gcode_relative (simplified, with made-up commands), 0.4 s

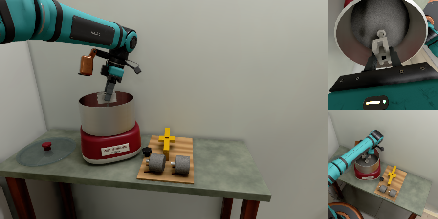R 579 24 232, -21 27 -94, -78 -63 0, 33. Camera -68 -393 460, 90 26 -35, 28 -96 1

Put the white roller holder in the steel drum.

G91 G1 X0.2 Y-0.8 Z-11.5 A0.0 B0.0 C0.0 S25.4
